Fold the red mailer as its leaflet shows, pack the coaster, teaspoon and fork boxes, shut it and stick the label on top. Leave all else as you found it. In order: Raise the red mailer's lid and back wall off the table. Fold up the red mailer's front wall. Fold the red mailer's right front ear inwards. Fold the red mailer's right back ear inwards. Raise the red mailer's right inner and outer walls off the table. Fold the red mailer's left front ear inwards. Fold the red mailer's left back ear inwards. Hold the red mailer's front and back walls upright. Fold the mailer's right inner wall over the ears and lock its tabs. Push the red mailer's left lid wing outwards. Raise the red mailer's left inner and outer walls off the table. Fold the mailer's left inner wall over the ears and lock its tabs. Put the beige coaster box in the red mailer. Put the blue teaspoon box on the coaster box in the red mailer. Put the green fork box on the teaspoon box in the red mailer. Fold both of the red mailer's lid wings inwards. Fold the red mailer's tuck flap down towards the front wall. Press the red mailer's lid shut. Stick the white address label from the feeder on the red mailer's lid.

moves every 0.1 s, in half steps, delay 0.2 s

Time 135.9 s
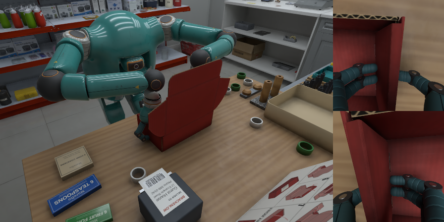C535 R483633395488599491580515559005t500487627i512510628m488510628e416572388 L531628431500600500580500560031t500521628i512473630m488473630e569572495

Lt500498500i500504499
Lt500498500i500504499m500504499
Lt500497499i500505498m500504498
Lt500497499m500505499
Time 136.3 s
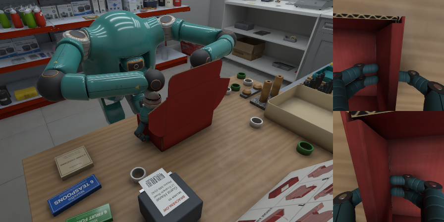C535 R483633395488599491580515559005t500487627i512510628m488510628e416572388 L531628431500600500580500560027t500519628i512475630m488475630e569572495

Lt500497499i500505499m500505499
Lt500497499i500505499m500505499
L501500498t500496498i500506498m500506498
L496500494t500495498i500507498m500506498
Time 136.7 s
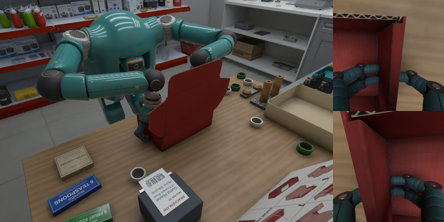C535 R483633395488599491580515559005t500487627i512510628m488510628e416572388 L531628431500600500580500560022t500517627i512477629m488477630e569572495

L492500492t500494498m500507498
L496500494t500493497
L501500498t500491496i500506498m500506498
L503500499t500490495i500507497m500507497
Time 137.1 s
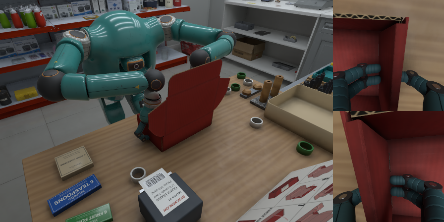C535 R483633395488599491580515559005t500487627i512510628m488510628e416572388 L530627431500600500580500560021t500517628i512479629m488480630e569572494

L504500500i500508497m500508497
Lt500490494i500509496m500509496
Lt500489494i500510496m500510496
hold
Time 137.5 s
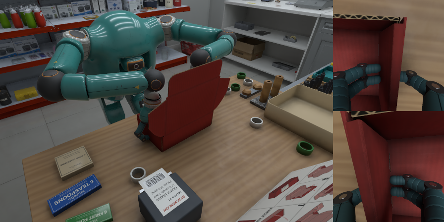C535 R483633395488599491580515559005t500487627i512510628m488510628e416572388 L531627431500600500580500560020t500516628i512479630m488479630e569572494

hold
Lt500488493i500511495m500511495
hold
hold
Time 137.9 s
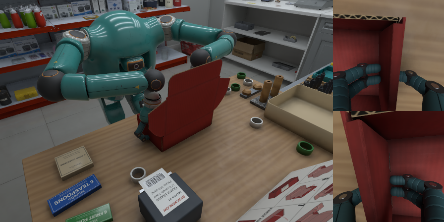C535 R483633395488599491580515559005t500487627i512510628m488510628e416572388 L531627431500600500580500560019t500516628i512479630m488479630e569572495

L501498498
L501496498
L501496498
L499496497
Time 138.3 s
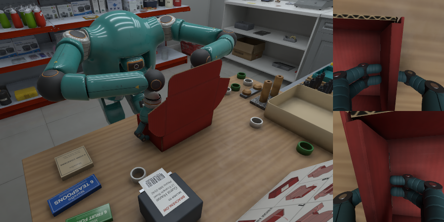C535 R483633395488599491580515559005t500487627i512510628m488510628e416572388 L531627431500600500580500560016t500514628i512481630m488481630e569572495

L499494497t500489493i500510496m500510495
L499494497
L501494498
L501494498t500488493i500509496m500509496
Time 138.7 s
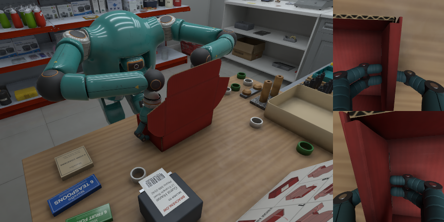C535 R483633395489599491580514559005t500487628i512510628m488510629e416572388 L531626431500600500580500560014t500514628i512482630m488482630e569572495

hold
hold
Lt500488493i500509496m500509496
hold
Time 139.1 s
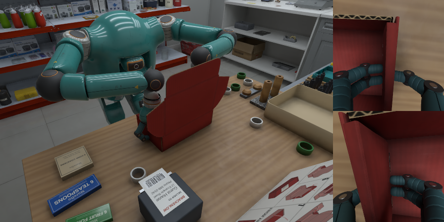C535 R483633395489599492580514559005t500487628i512510628m488510629e415572388 L531626431500600500580500560011t500512628i512484629m488484630e569571495

hold
Lt500488492i500509496m500509496
hold
Lt500488492
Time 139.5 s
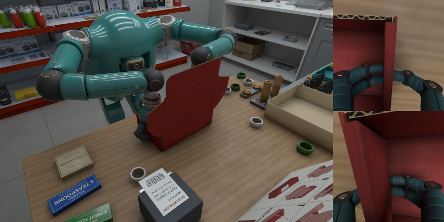C535 R483633395489599492580514559005t500487628i512510628m488510629e415572388 L531626431500600500580500560008t500511628i512485629m488486629e569571495

Lt500488492i500508497m500508496
hold
Lt500488492m500507497
hold
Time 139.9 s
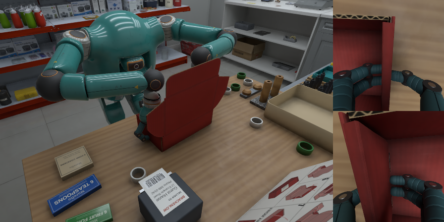C535 R483633395489599492580514559005t500487628i512510628m488510629e415572388 L532626432500600500580500560005t500510628i512488629m488488629e569571495

L498498495
L498496495
L498494495
L498492495
hold
L498494495
hold
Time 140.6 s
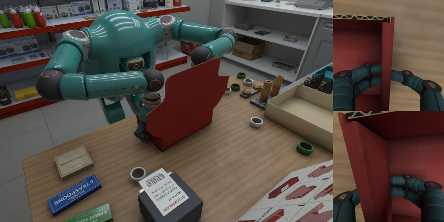C535 R483633395489599492580514559005t500487628i512510628m488510629e415572388 L532625432500600500580500560005t500510628i512488630m488488630e569571495

R498526499 L498496495
hold
hold
L500500496
L499504497
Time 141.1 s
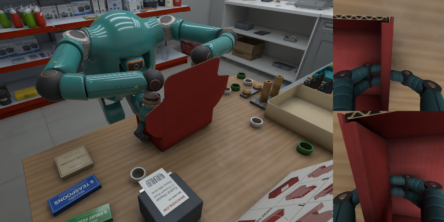C535 R483633395489599492580513559005t500487628i512510628m488510629e415572388 L532624431500600500580500560005t500510628i512488630m488488630e569571495

L499508497
L500512496
L500516496503500497500
L497518497506500492500t500488490
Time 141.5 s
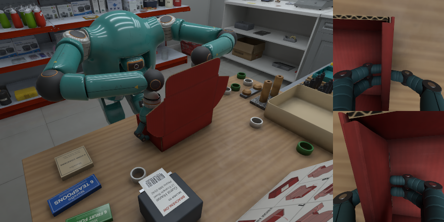C535 R483633395489599492580514559005t500487628i512510628m488510628e415572388 L532625432500600500580500560004t500509628i512488630m488488630e569571495

L498518495509502489500
L498516495509502489500
L497522497509500489500
L499524497509500489500e485498479
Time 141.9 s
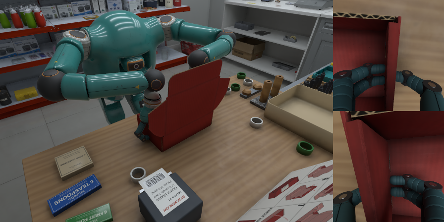C535 R483633395488599491580515559005t500487628i512510628m488510628e416572388 L532628432506600505580492559005t500510627i512488629m488488629e568572492

R498526499
Lt500488495i500508497m500508497
hold
hold
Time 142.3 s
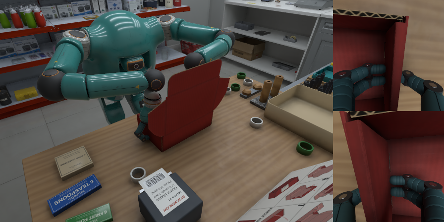C535 R483633395488599491580515559005t500487628i512509628m488510628e416572388 L532628432512599508579486559005t500510626i512488628m488488628e565570489

R496522500 L499518497
R496520500t500507497i500496499m500496499 L499514497t500492497i500506498m500505498
R496516500t500502500i500498500m500498500 L499510497t500497499i500502499m500502499
R496512500t500499500i500501500m500501500 L501504498t500501500i500499500m500499500
R496506500t500498500i500502500m500502500 L501500498t500502500i500498500m500498500
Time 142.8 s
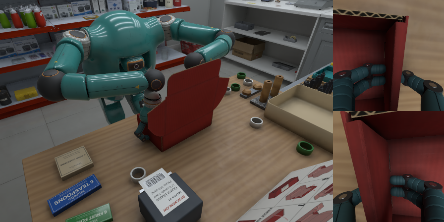C535 R483633395488599491580515559005t500487628i512510628m488510628e416572388 L532628432512599508579486559005t500511627i512488628m488488628e565570489

R497498501t500500499i500501500m500501500 L501492498t500500499i500499500m500499500
R497488501t500499500i500501500m500501500 L501484498t500501500i500499500m500499500
R499476502t500497500i500504500m500504500 L500476500t500503500i500497500m500497500
R500464500500498500500t500491502i500510501m500509501 L499468502500502500500t500510502i500493501m500492501
